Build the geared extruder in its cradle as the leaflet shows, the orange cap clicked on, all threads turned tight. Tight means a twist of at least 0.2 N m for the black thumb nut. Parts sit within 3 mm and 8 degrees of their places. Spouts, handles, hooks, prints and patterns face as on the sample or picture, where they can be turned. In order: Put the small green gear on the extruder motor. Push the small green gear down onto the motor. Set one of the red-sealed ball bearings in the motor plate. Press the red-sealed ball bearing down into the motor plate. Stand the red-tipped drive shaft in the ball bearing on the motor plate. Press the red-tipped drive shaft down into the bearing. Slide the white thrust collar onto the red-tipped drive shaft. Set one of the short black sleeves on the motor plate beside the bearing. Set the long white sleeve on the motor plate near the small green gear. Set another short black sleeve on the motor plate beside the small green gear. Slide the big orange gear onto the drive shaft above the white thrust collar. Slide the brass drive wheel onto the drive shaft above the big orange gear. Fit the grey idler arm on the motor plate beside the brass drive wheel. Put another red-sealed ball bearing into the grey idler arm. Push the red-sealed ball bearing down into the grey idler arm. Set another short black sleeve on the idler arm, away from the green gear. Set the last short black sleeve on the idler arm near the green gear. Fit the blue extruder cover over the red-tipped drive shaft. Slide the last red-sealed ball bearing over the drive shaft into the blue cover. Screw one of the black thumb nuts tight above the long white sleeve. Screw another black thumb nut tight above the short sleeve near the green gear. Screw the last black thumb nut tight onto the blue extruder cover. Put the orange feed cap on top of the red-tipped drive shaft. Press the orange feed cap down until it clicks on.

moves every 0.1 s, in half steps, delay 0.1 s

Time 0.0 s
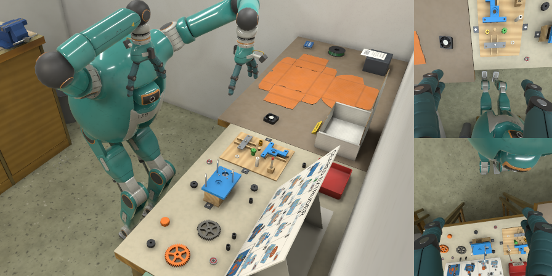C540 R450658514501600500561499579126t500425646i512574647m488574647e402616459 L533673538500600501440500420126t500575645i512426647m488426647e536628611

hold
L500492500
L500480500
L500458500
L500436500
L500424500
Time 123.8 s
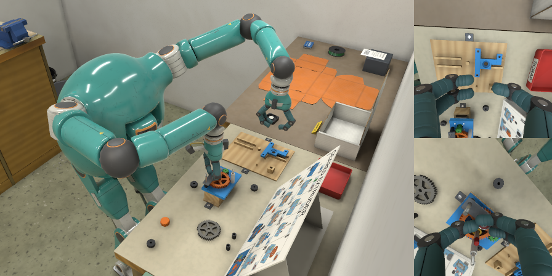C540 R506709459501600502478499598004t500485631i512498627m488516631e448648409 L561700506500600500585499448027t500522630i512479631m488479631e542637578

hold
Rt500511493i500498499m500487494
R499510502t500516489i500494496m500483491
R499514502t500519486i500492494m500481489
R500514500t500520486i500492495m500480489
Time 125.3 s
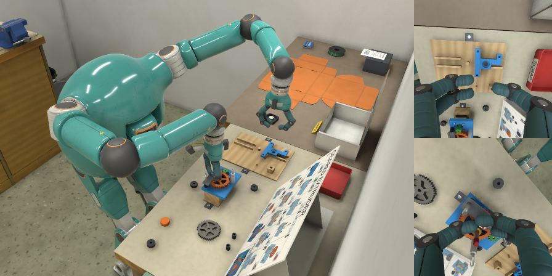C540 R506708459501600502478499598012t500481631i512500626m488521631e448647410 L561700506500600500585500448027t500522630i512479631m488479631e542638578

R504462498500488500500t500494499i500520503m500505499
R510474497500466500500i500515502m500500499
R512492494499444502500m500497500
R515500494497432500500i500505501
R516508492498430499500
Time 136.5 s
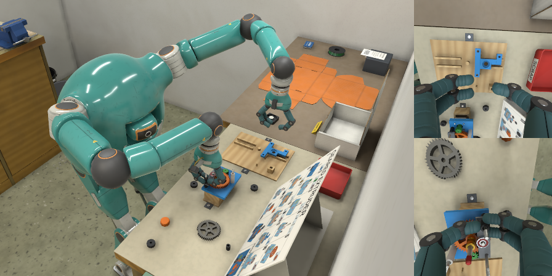C540 R501712452497600502415496552003t500489629i512508631m488509630e443652404 L561700506500600500585499448027t500522630i512479631m488479631e542638578

hold
hold
Rt500499500i500501500m500501500
Rt500496500i500506500m500505500
Rt500494501i500509500m500507500
Rt500494500i500509500m500507500
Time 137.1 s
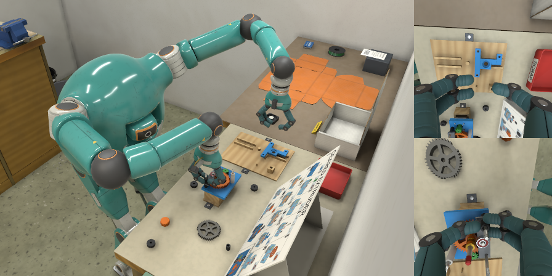C540 R501712452497600502415496552007t500487629i512510631m488512630e443652404 L561700506500600500585499448027t500522630i512479631m488479631e542638578

Ri500505500
Rt500498500m500502500
hold
R500498500
R500484500
R500464500
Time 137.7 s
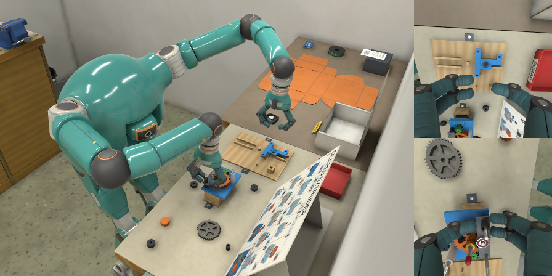C540 R501712452497600502415496552018t500482629i512517631m488517630e443651404 L561700506500600500585499448027t500522630i512479631m488479631e542638578

R501436498
R502418494500504500500
R507430480500516500500e491460506
R511460463500530500500
R518500441497546500500
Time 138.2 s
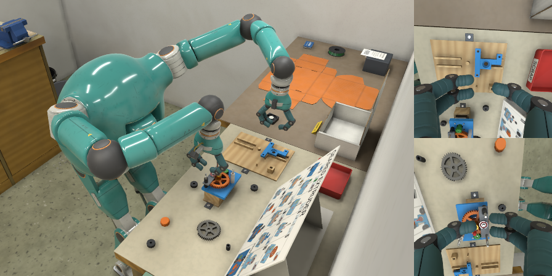C540 R502695449498600503419497559018t500482629i512517631m488517630e441643405 L561699506500600499585499448027t500522630i512479631m488479631e542638578

R524536425497558500500
R526556417498566499500
R527560415497568498500e487524485
R527562415497568498500e493522490
R526560417498566499500
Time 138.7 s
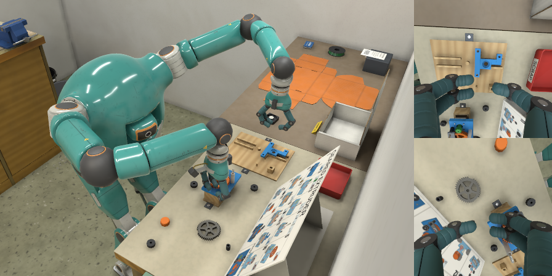C540 R508706428499600502464498593018t500482629i512517631m488517630e438649401 L561700506500600500585499448027t500522630i512479631m488479631e542638578

R526562417498566499500
R525560421497564500500
R522550431496554499500
R519540446496544499500
R512526464498530499500
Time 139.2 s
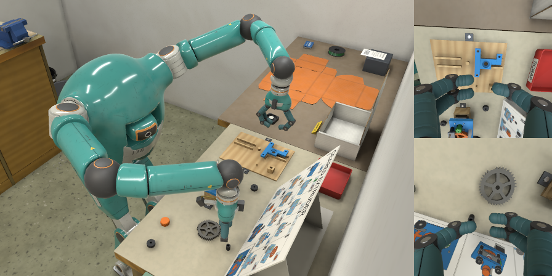C540 R514721407500600500520500598018t500482629i512517631m488517630e440658401 L561700506500600500585499448027t500522630i512479631m488479631e542638578

R507516478498518499500
R503508490500508500500
R501504496500502500500
R500500500
hold
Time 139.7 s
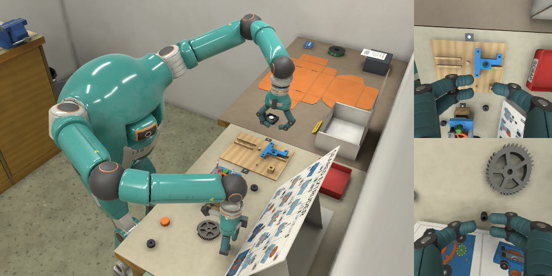C540 R516725402500600500532500595018t500482629i512517631m488517630e441659402 L561700506500600500585499448027t500522630i512479631m488479631e542638578

hold
R500506500
R499516502
R499526502e504506501
R500528500
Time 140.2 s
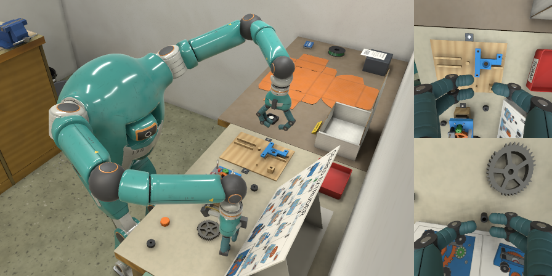C540 R516727403500600500532500595018t500482629i512517631m488517630e441661402 L561700506500600500585499448027t500522630i512479631m488479631e542638578

R500522500
R500516500
R500508500
hold
hold
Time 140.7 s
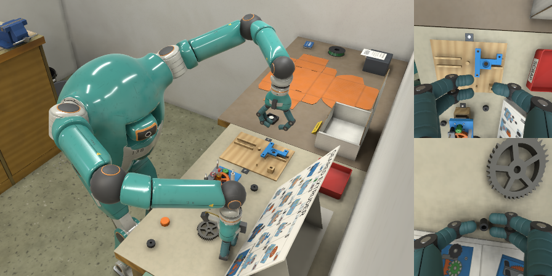C540 R516731403501600500532500595018t500482629i512517631m488517630e441662402 L561700506500600500585499448027t500522630i512479631m488479631e542638578

Rt500505500i500496500m500496500
R497500500t500506500i500495500m500495500
Ri500495500
Rt500504500i500495500m500495500
Rt500503500i500495500m500495500
Rt500503500i500495500m500495500
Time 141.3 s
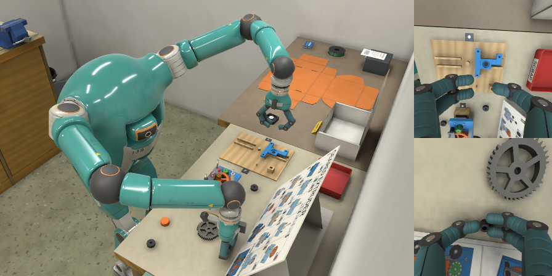C540 R515731403501600500532500595006t500488630i512511631m488512630e441662401 L561700506500600500585499448027t500522630i512479631m488479631e542638578

Rt500498500i500495500m500501500
Rt500500499i500499500m500499500
Rt500502498i500500499m500498499
Ri500500499
Ri500499499
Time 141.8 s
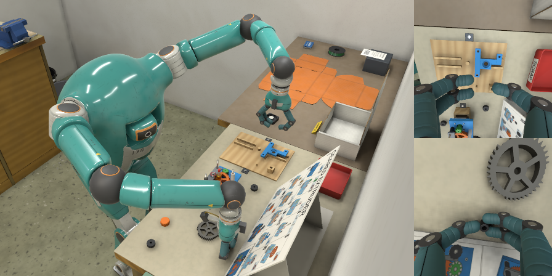C540 R515731403500600500532500595004t500488629i512508631m488510631e441662401 L561700506500600500585499448027t500522630i512479631m488479631e542638578

R500492500
R500482500t500501500
R500464503
R500450507500496500500
R499438522500484500500
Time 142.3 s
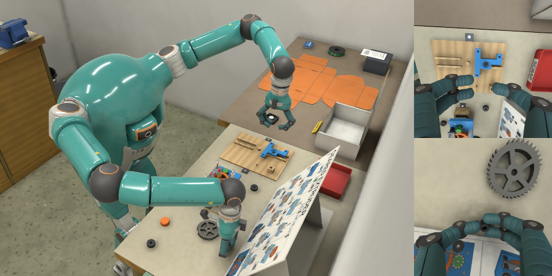C540 R515726403501600500532500595004t500488629i512508630m488510631e440659401 L561700506500600500585499448027t500522630i512479631m488479631e542638578

R497434540499470502500
R496440565499454502500e501462508
R494452584502440501500e507468510
R491462594502432501500e509476512
R490466598502430501500e515484514
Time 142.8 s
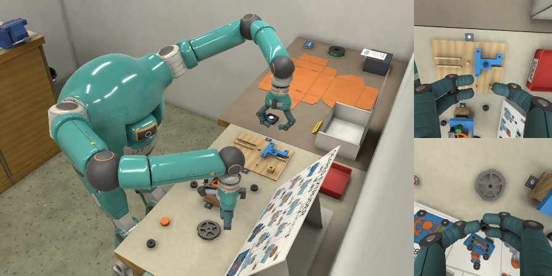C540 R514711419500600500492500600004t500488629i512508630m488510631e441650403 L561700506500600500585499448027t500522630i512479631m488479631e542638578

R492466600500430500500e521484519
R492470600502430501500e523482523
R493466598502430501500
R493466598500430500500
R491472597502432501500
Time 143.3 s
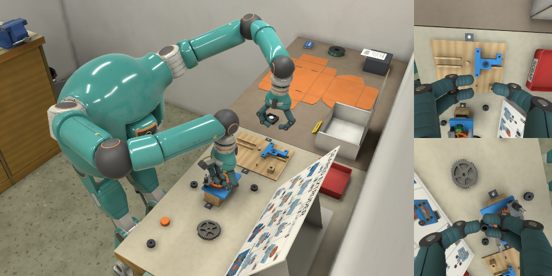C540 R512702446500600499432500573004t500488629i512508630m488510631e448646410 L561699506500600499585499448027t500522630i512479631m488479631e542638578

R494474591502436501500
R493490578502444501500
R494504561501456498500e522496524
R496516535501474498500e513504513
R499520514500488500500e508508506
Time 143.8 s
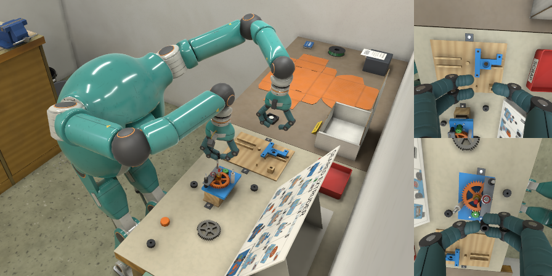C540 R510699467500600499405500531004t500488629i512508630m488510631e455645417 L561700506500600500585499448027t500522630i512479631m488479631e542638578

R500514503
hold
R500502500
hold
hold
R501504498503500500500
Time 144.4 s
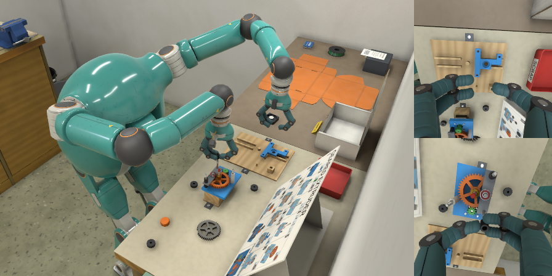C540 R510701468500600499404500528004t500488629i512508630m488510631e455646417 L561700506500600500585499448027t500522630i512479631m488479631e542637578

R501510498504502498500
R498512499
R500512500
R500520500
R500528500
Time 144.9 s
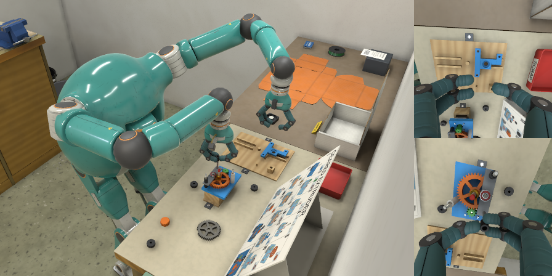C540 R510704468501600501404501529004t500488629i512508630m488510631e455648416 L561700506500600500585499448027t500522630i512479631m488479631e542637578

R500532500
R500530500
R499526502
R499518502
R500510500
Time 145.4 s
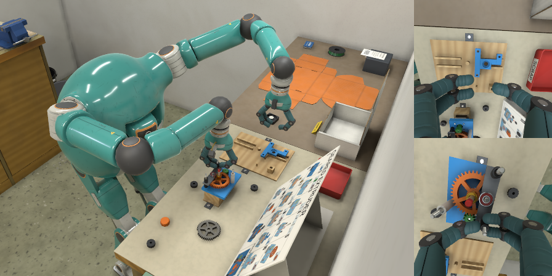C540 R510711468501600501404500529004t500488629i512508630m488510631e455652415 L561700506500600500585499448027t500522630i512479631m488479631e542637578

hold
hold
L500508500500514500500t500508500i500492499m500492500
R500498500t500501500i500499500m500499500 L503516500500528500500
R500484500t500498500i500502500m500502500 L504526498500548500500
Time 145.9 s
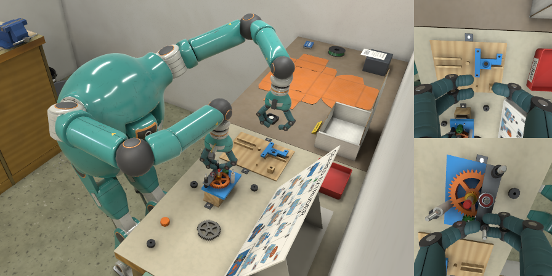C540 R510712468501600501404501529003t500488629i512508630m488510631e456653415 L561701506500600499581499442033t500526630i512475631m488476631e542638578

R501462498t500497500i500503500m500503500 L505536496501566498500i500497500
R501432496t500495500i500505500m500505500e495458506 L505540496501576498500
R497412490500502500500 L507542498500578500500
R491420466500510500500t500498500i500505500m500503500 L506542499500578500500e505516496
R486442439500518500500 L506542499501578498500e505512494
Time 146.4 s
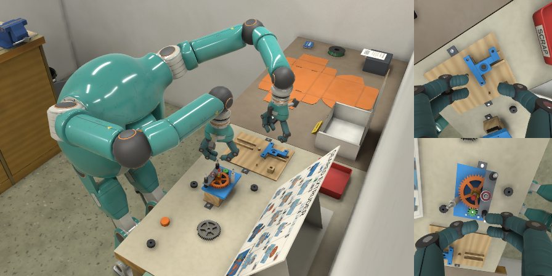C540 R510696466501600501405501530013t500483630i512512631m488514631e452643415 L562711506500600500531500405042t500531630i512471630m488471631e544643577

R478474413499526502500 L505542496501580498500e506516492
R473498401499530502500 L505540496500578500500e506520495
R472512395502532501500 L505538496500572500500e506520495
R473514394500532500500 L505532496498562499500e505514494
R473516394499532502500 L503522500498544499500
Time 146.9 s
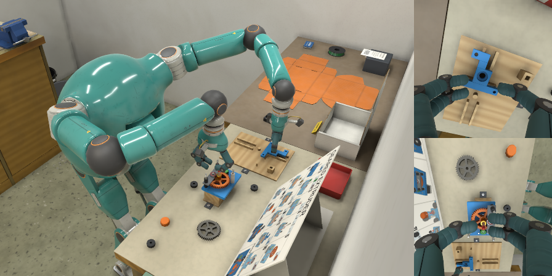C540 R503692441501600501416500554015t500483630i512515630m488515631e436643402 L564721505500600500462500407042t500531630i512471630m488471631e545648575

R472518395499532502500 L502514501500528500500
R473514397500530500500 L502506501
R475514395500530500500e450504477
R473514397499532502500 L500500500
R474514399497532500500
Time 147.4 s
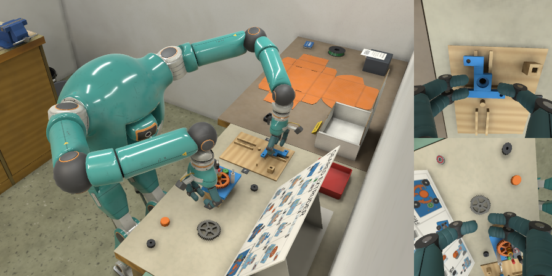C540 R496697412501600501435499576015t500483630i512515630m488515631e422646395 L564724505500600500447500415042t500531630i512471630m488471631e546649575

R476514406497528500500
R480512421500522500500
R487508445500516500500
R491504468500510500500
R497502488
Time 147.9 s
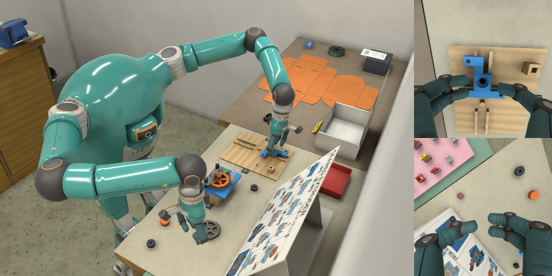C540 R490700392501600501453499588015t500483630i512515630m488515631e415649392 L564724505500600500447500415042t500531630i512471630m488471631e546649575

hold
hold
L500508500
L501516498
L503524500
